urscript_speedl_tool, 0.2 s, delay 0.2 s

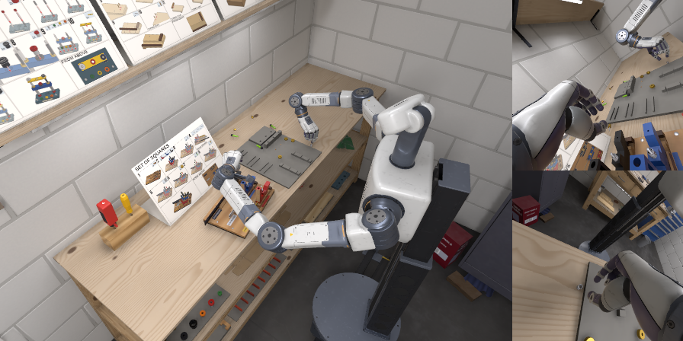R 274 1199 1461, 0 100 0, 62 0 -78, 9, tips 15 30 124, 15 64 126, 7 43 74, -10 40 66, -21 39 59. L -82 1090 1162, 11 82 57, -16 58 -80, 18, tips 15 -31 124, 21 -64 125, 4 -63 125, -12 -64 122, -27 -66 110. Base. Camera 1253, 0 70 72, 100 1 0

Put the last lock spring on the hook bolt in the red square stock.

speedl(in_tool([0.034, -0.001, 0.059, 0.00, 0.00, 0.00]), a=5) # right
rq_move(233) # right
set_thumb([0.000, 0.000, 0.000]) # right
set_index([0.000, 0.000, 0.000]) # right
set_middle([0.000, 0.000, 0.000]) # right
set_ring([0.000, 0.000, 0.000]) # right
set_little([0.000, 0.000, 0.000]) # right
speedl(in_tool([0.000, 0.000, 0.000, 0.00, 0.00, 0.00]), a=5) # left
rq_move(206) # left
set_thumb([0.000, 0.000, 0.000]) # left
set_index([0.000, 0.000, 0.000]) # left
set_middle([0.000, 0.000, 0.000]) # left
set_ring([0.000, 0.000, 0.000]) # left
set_little([0.000, 0.000, 0.000]) # left
set_base([0.000, 0.000, 0.00])
